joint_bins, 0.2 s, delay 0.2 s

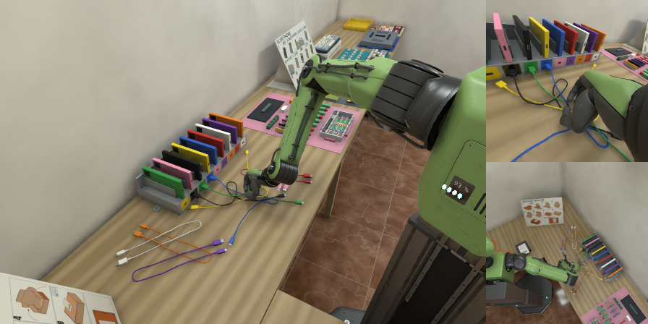R joints -60 66 109 -67 171, 171 -547 30, 35 -13 -93, -34 -94 0, 4, tips 17 33 106, 18 61 107, 6 43 75, -10 40 67. Torso joints 784. Base. Camera 576 95 789, -41 -66 -63, -84 54 -2

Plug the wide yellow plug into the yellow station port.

137 121 123 129 117 10 128 128 128 128 128 128 128 128 128 128 128 128 128 128 128 128
